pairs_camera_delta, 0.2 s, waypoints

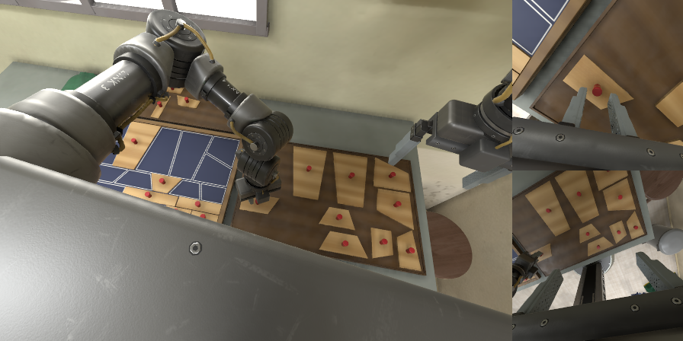R 296 -3 387, 0 46 89, 93 33 -17, 110. L 6 81 686, 0 46 89, 95 -28 15, 33. Base. Camera 704, 0 -46 -89

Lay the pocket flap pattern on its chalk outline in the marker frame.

R: position x=+0 y=+0 z=+0 | L: position x=+0 y=+7 z=+14 rotation rx=+0.0 ry=+0.2 rz=-0.1
